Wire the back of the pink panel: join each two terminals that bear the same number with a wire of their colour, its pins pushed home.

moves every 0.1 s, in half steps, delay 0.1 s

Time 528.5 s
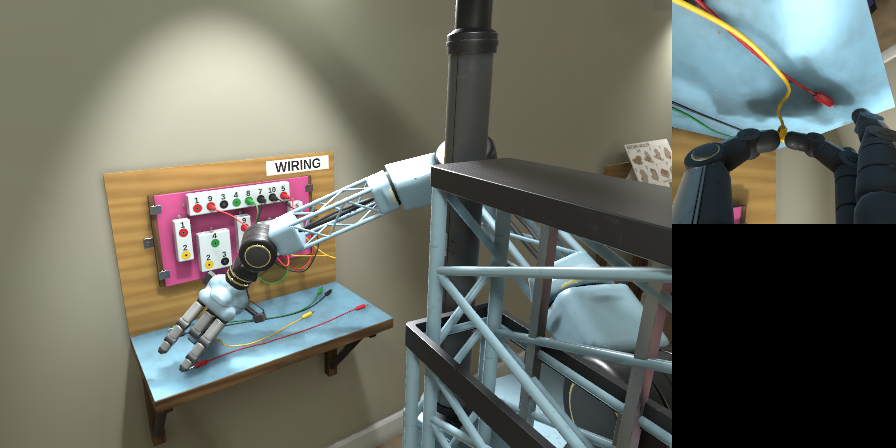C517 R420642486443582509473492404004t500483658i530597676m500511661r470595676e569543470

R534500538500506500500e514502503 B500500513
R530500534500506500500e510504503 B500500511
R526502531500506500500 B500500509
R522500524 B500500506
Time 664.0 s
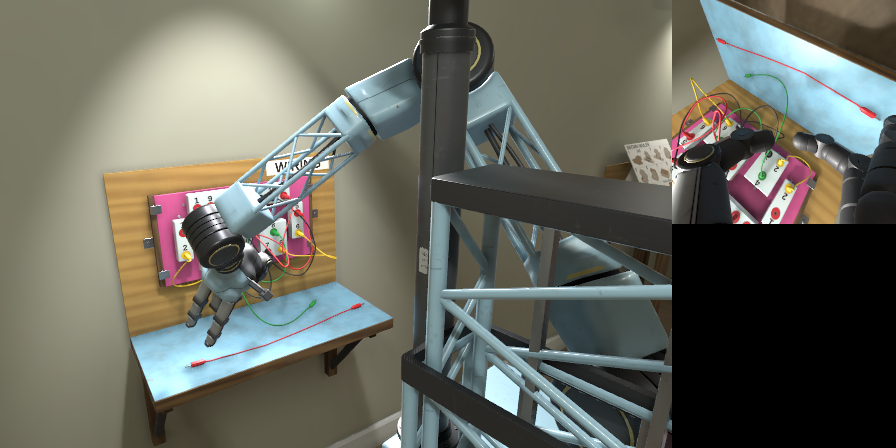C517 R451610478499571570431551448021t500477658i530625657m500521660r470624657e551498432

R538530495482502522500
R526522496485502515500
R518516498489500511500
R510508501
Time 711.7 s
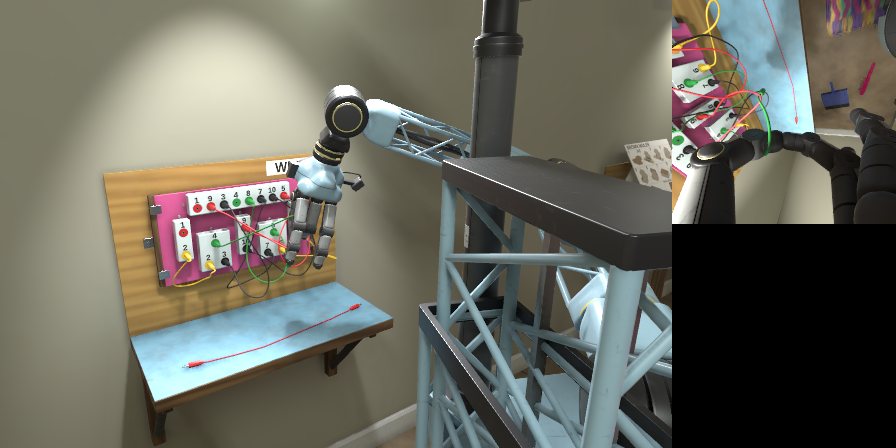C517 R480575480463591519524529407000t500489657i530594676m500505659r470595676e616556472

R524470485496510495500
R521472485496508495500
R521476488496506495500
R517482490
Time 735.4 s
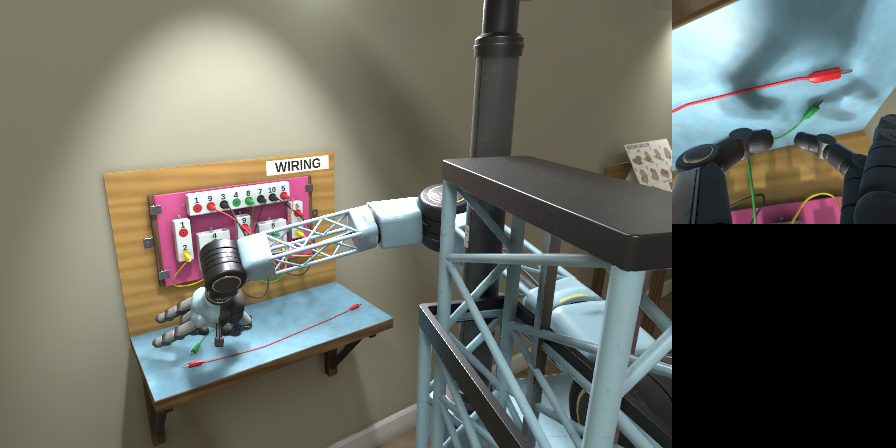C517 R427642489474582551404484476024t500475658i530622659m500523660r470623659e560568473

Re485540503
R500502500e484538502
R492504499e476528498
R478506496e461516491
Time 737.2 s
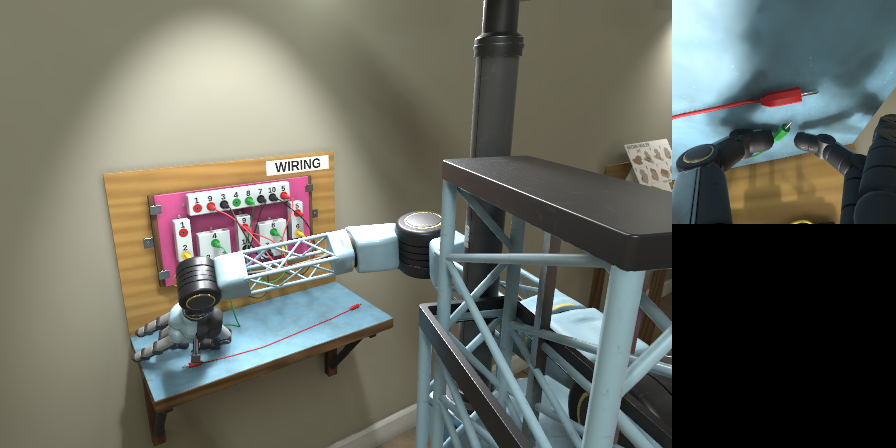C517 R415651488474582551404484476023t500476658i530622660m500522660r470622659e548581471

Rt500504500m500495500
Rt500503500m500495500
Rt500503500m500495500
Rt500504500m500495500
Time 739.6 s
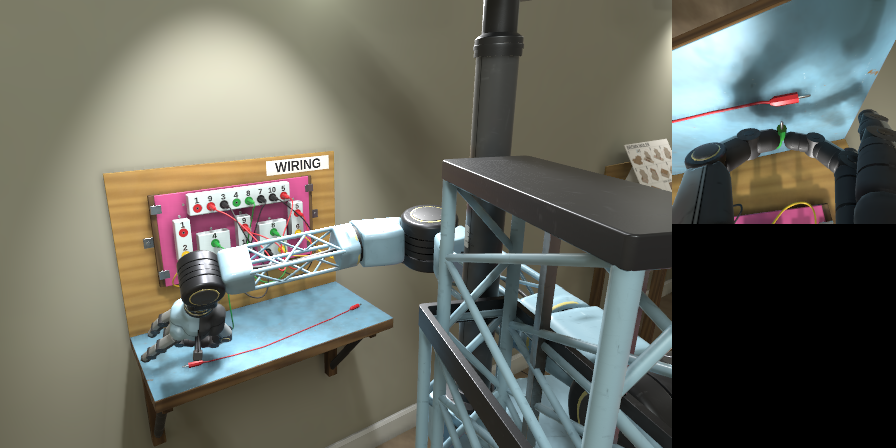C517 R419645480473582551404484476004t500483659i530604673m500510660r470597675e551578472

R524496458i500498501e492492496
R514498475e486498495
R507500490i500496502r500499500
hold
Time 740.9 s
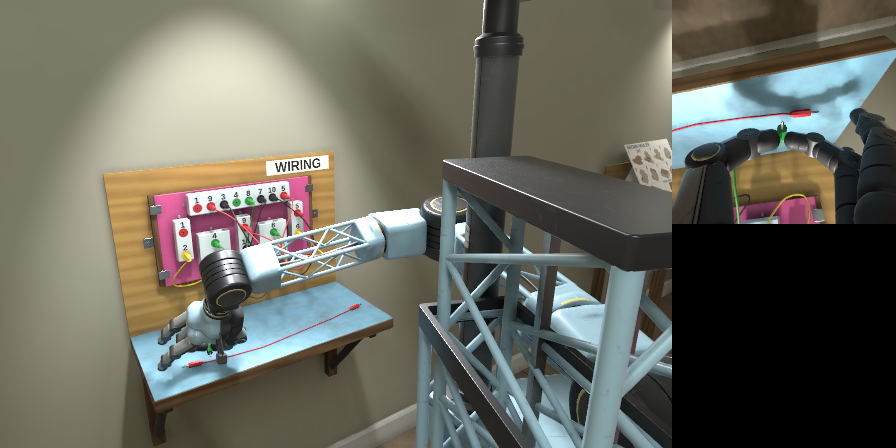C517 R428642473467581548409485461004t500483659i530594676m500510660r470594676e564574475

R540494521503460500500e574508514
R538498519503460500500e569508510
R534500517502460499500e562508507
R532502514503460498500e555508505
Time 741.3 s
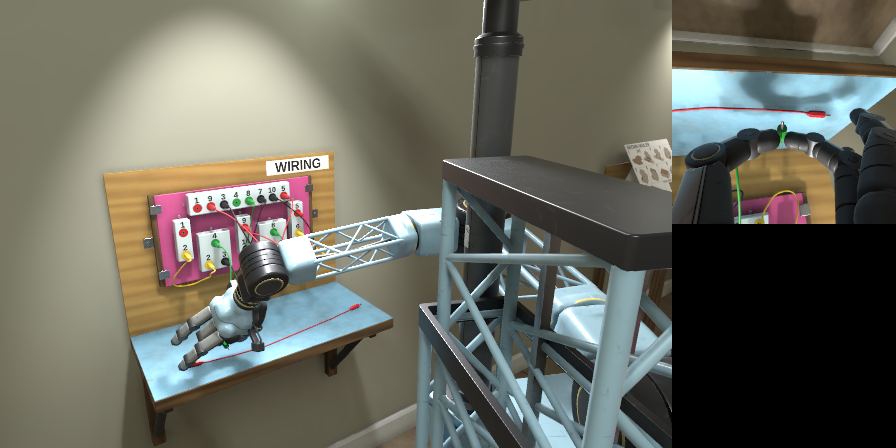C517 R436641477455580539423487438004t500483659i530594676m500510660r470594676e582575478

R529502513504460499500e550514504
R529504513503460500500e548514502
R528506512503458500500e543516501
R527508513502458499500e533518501
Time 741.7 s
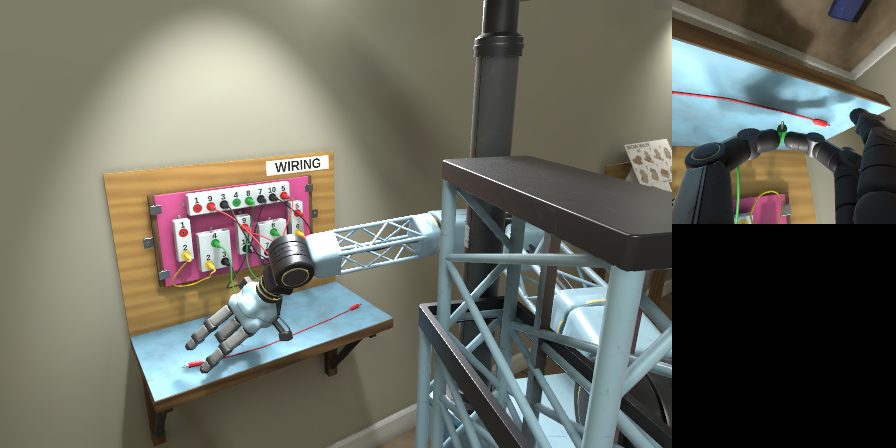C517 R442641479446580527443489418004t500483659i530594676m500510660r470594676e595577479

R527508513503460500500e530520501
R527508513503460500500e527522500
R529510513503460500500e520528500
R532508517503460498500e516534501
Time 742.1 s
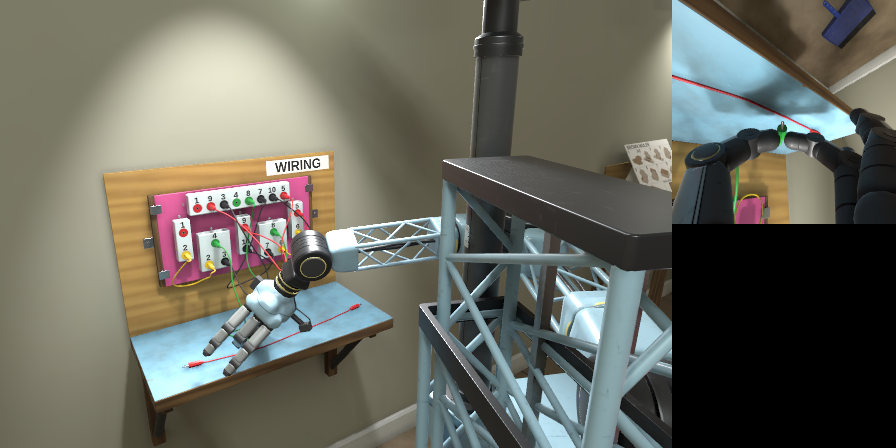C517 R447642481441580512469491405004t500483659i530594676m500510660r470594676e605581479

R533508518504458499500
R537510520503458500500
R541510522503460500500
R544508527503460498500e508544501
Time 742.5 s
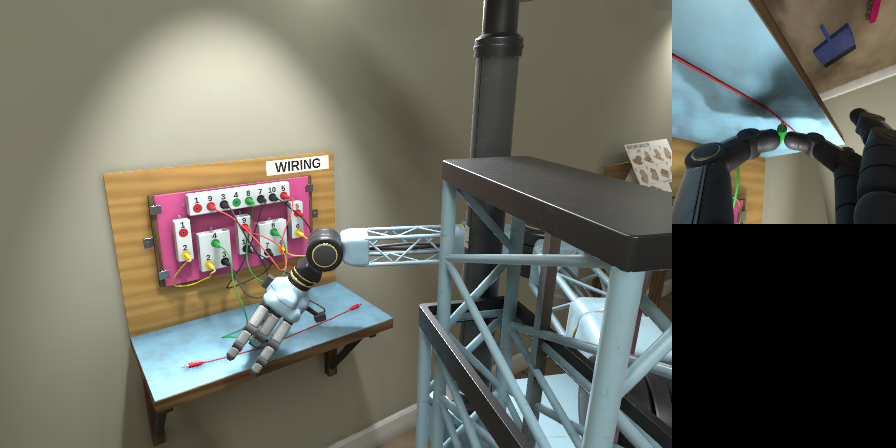C517 R453644484440580497498494400004t500483659i530594676m500510660r470594676e612588478

R551506533503460498500
R557504538503458498500
R562502542504460499500e502530499
R567498548504460499500e497528500
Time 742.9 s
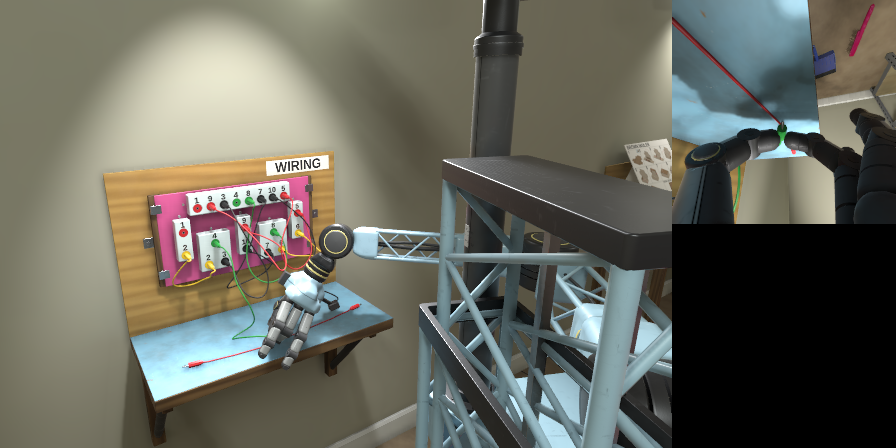C517 R463645490444581482526496403004t500483659i530594676m500510660r470594676e617597477

R573498553503460498500e491516501
R578492560503458498500e491500501
R581490565503460498500t500518487e485494503
R579488566503462498500e481490504
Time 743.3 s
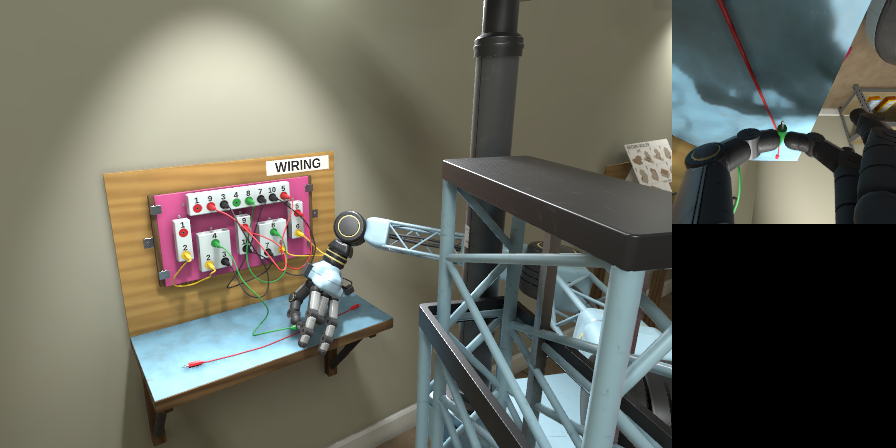C517 R478644501451581468552498415004t500483659i530594676m500510660r470594676e619601477

R573492563503464498500e472490505
R560504553503470498500e472490505
R546516541503478498500e470496507
R528528525503486498500
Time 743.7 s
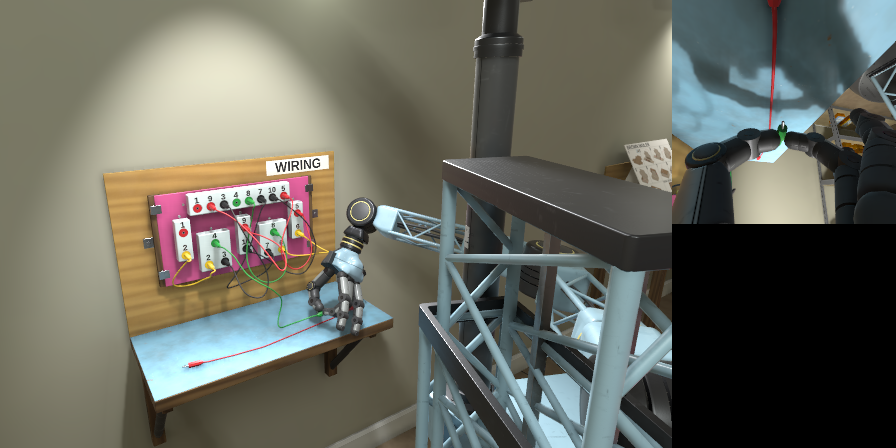C517 R492642513460582459571500430004t500483659i530594676m500511661r470594676e617601477

R514532512503492498500
R505534504
R503530500
R502520499
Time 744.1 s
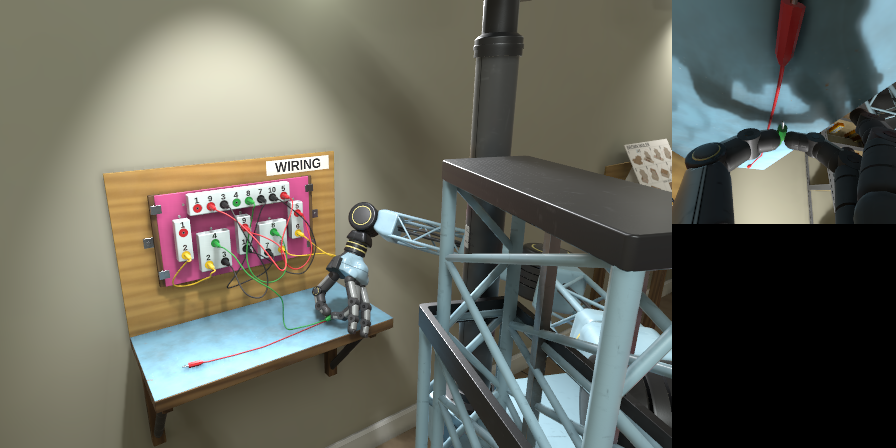C517 R496648516463583457576500435004t500483659i530594676m500511661r470594676e616603477

R502510499
hold
hold
hold
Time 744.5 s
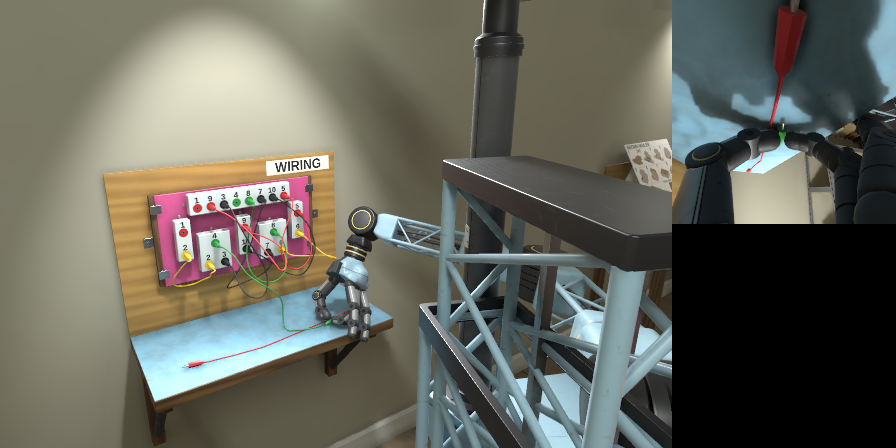C517 R496651516464583457576500435004t500483659i530594676m500511661r470594676e616603477

Rt500511493m500486492
Rt500502499m500497499
Rt500499500m500501500
hold
Rt500498500
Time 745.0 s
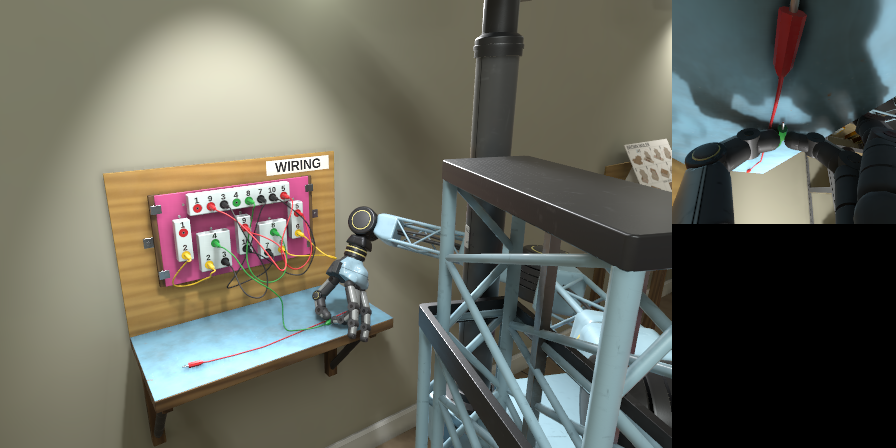C517 R496651516464583458576500435004t500483659i530594676m500511661r470594676e616603477

Rm500502500
Rt500495500i500502499m500505500r500502499
Rt500494500i500513493m500508500r500514493
Rt500494499i500517491m500508499r500520489
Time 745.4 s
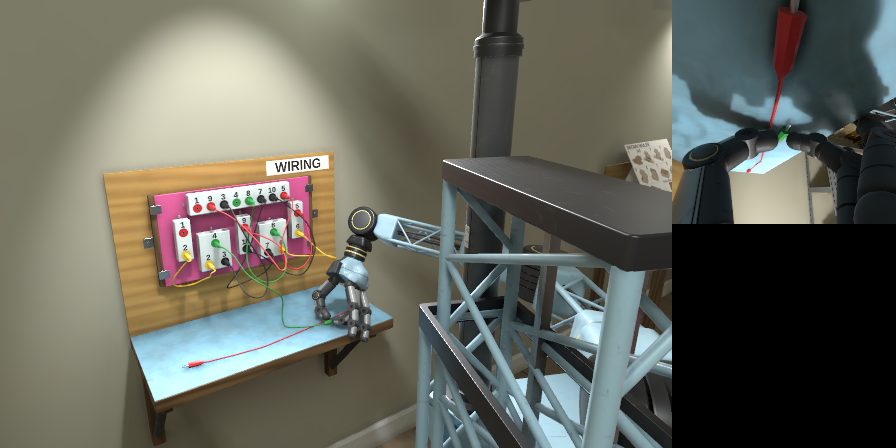C517 R496651516464583457576500435011t500480659i530596675m500514661r470595676e616603477

Rt500497499i500521488m500506500r500520488
Rt500499499m500503500r500516489
Ri500512491r500511491
Rt500501500i500507494r500507494
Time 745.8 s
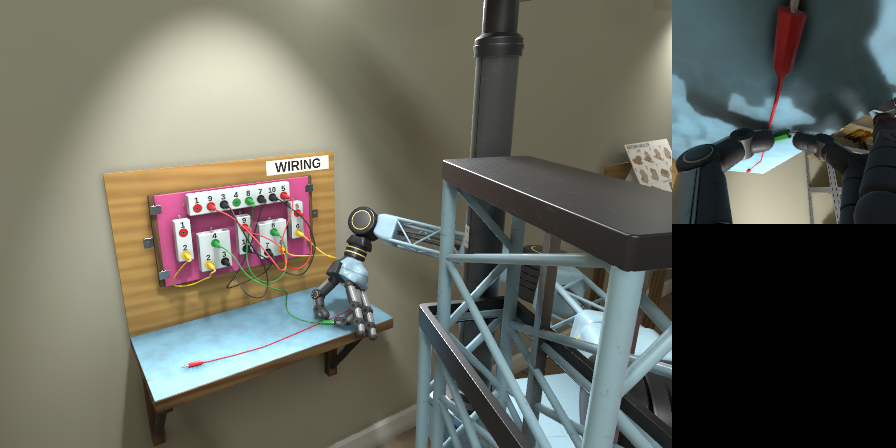C517 R496651516464583457576500435021t500476658i530618663m500521660r470619662e616603477

R503502500r500503497
Ri500503497r500503497
Rr500505496
R502500499
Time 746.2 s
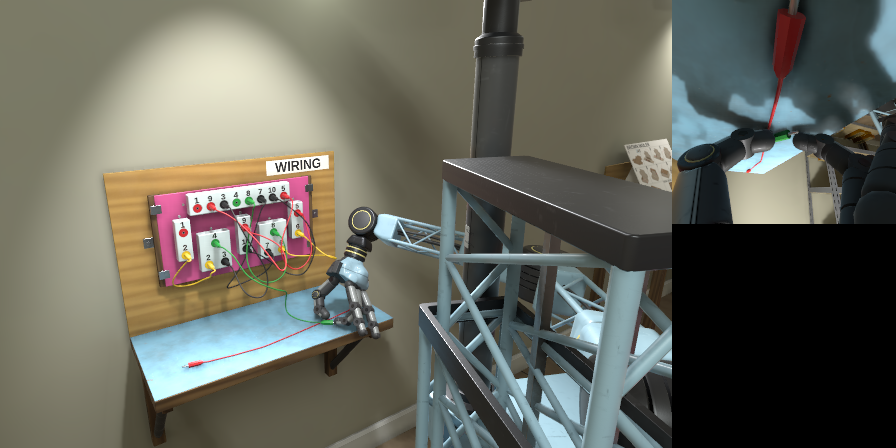C517 R496651516464583457576500435021t500477658i530624657m500521660r470620661e616603477

R502496499
R500488500
R501476502e485488503
R504466502e482484506
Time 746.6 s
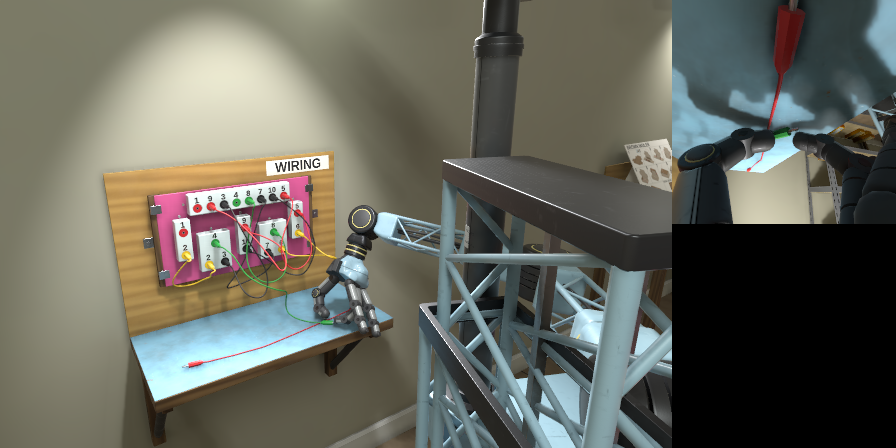C517 R496649516464583457576500435020t500477658i530625657m500521660r470623659e616603477

R507460503e484482504
R505462504e484478504
R504470502
R504484502
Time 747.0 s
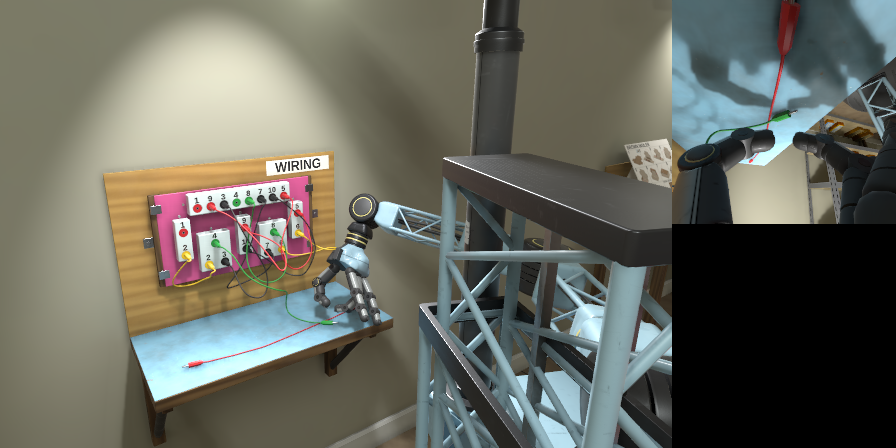C517 R497641517464583458576500435020t500477658i530625657m500521660r470623659e616600478

R503490500
hold
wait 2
R500502500
R496502498500498500500 B500500497
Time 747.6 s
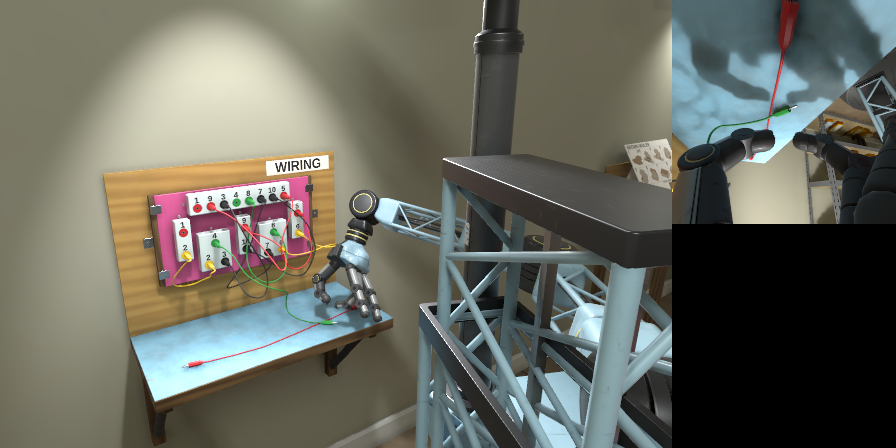C517 R497639517464583457576500435020t500477658i530625657m500521660r470623659e616598478

R491502494 B500500493
R490502493500498500500 B500500488
R487500492500498500500 B500500484
R482500489500496500500 B500500481
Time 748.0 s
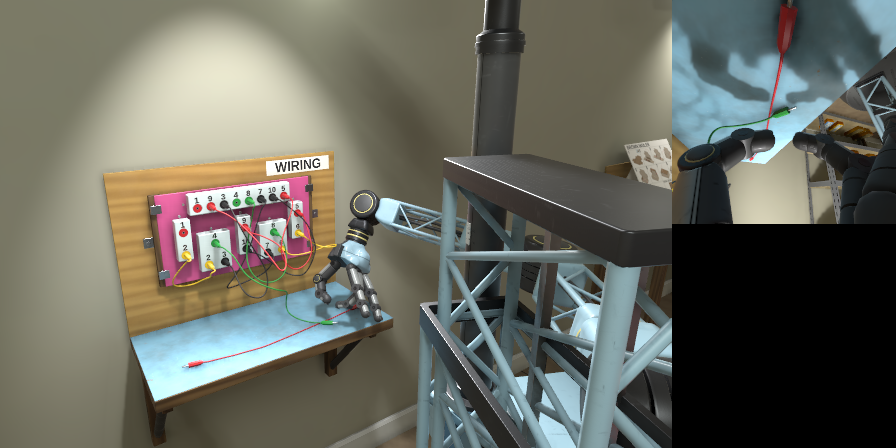C517 R498640518464583458576500435020t500477658i530625657m500521660r470623659e616598477

R473500485500494500500 B500500479
R465502482500494500500 B500500478
R461502480500492500500e453502512 B500500478
R458502478500492500500 B500500478
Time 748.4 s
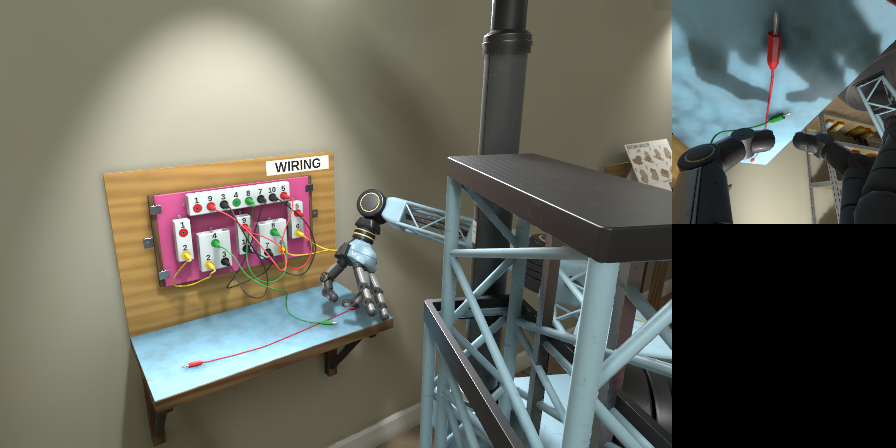C517 R502639519463583458574500433020t500477658i530625657m500521660r470623659e619597476

R456502480498492501500 B500500479
R456498480500492503500 B500500481
R458500478501494501500 B500500485
R462502480500494500500 B500500489
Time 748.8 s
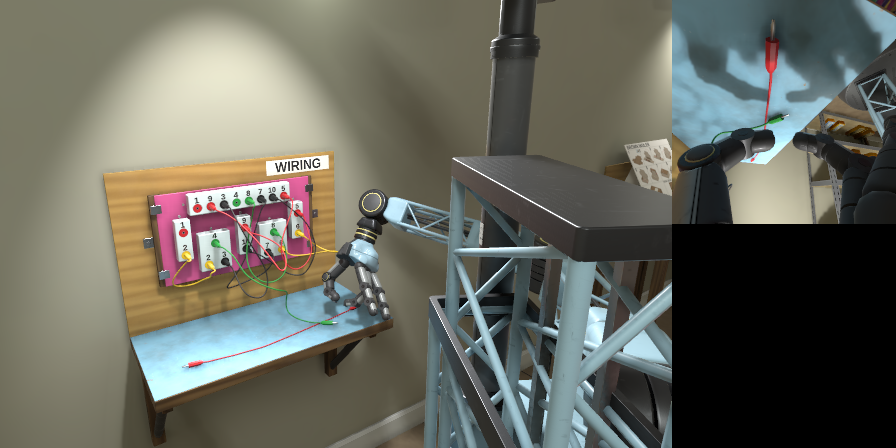C517 R503640520462583458574500433020t500477658i530625657m500521660r470623659e619597475

R468500484500494500500e457502508 B500500493
R473502487
R479502487500496500500
R485500490
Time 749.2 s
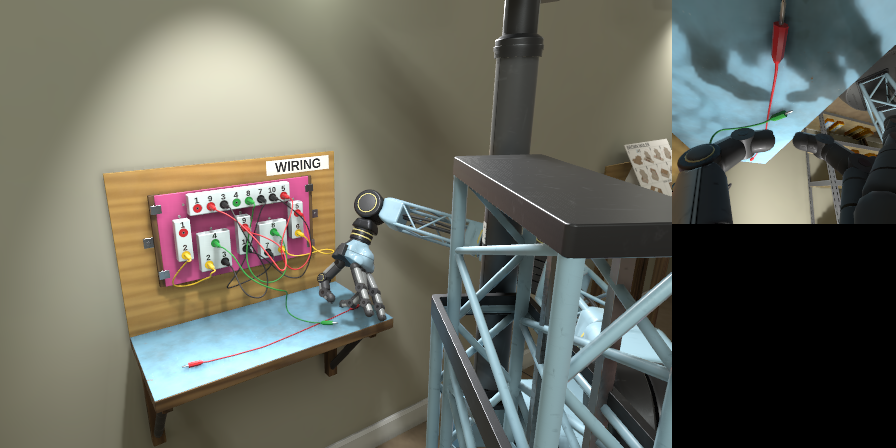C517 R499640518463583458575500434020t500477658i530625657m500521660r470623659e616597475

R489500494500498500500
hold
hold
hold
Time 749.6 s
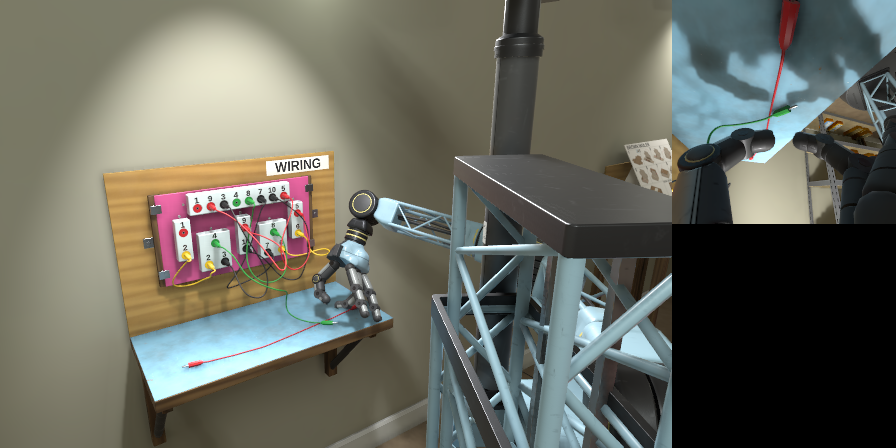C517 R497639517464583457576500435020t500477658i530625657m500521660r470623659e614597476

hold
hold
Re484514501
Re482526501
Re479532501
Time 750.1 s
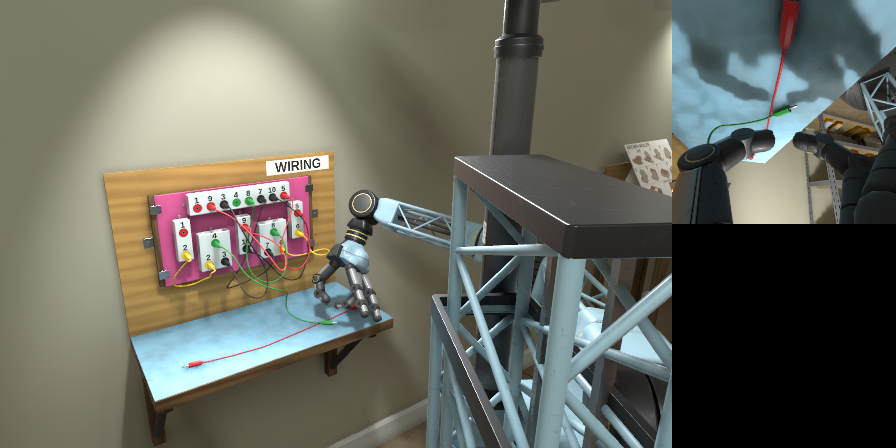C517 R497639517464583457576500435020t500477658i530625657m500521660r470623659e614598476

Re475530503
R501500499500502500500t500498500m500502500
R503500497500506500500
R504496496500512500500e503504500
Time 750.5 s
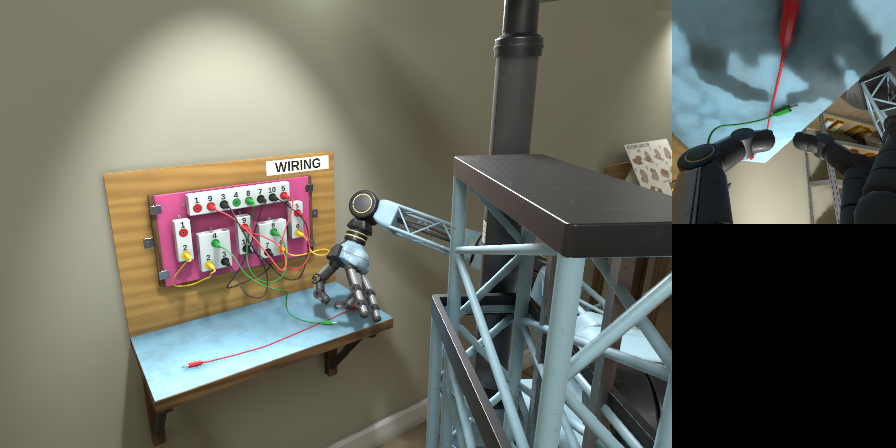C517 R496639517463583457576500435022t500476658i530625657m500522660r470623659e613604476

R503496494500518500500
R501494493500526500500
R504490490500532500500
R504488490500536500500
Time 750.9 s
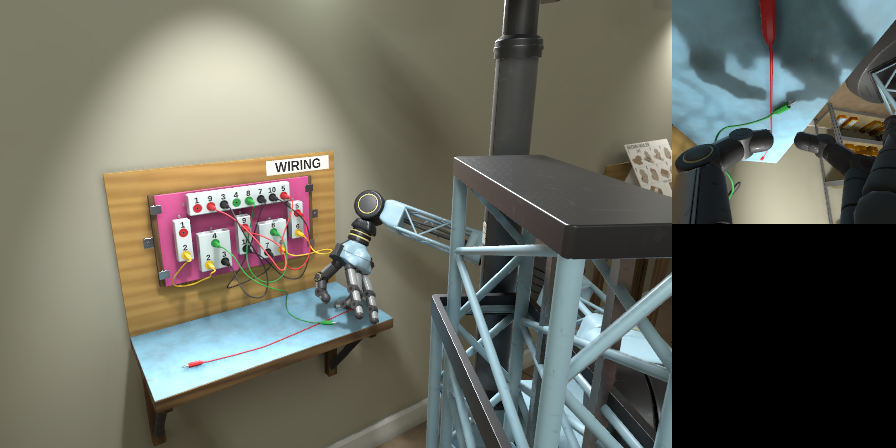C517 R497638516458583463565500424024t500475658i530625657m500523660r470623659e618605475

R503488489500538500500
R503488489500540500500
R506488489500540500500
R504488490500540500500
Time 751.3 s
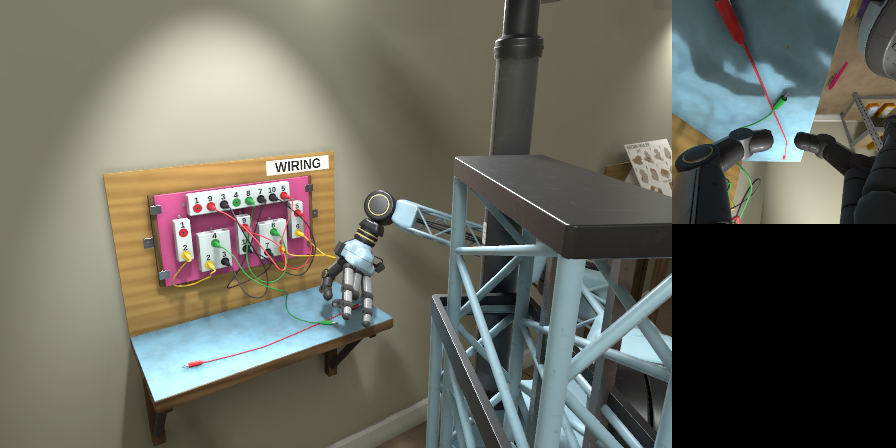C517 R497636514450583476542499409024t500475658i530625657m500523660r470623659e629603472

R503488489500540500500
R503490489500540500500e524476496
R504490490500540500500e523474495
R503490492500540500500e517472494
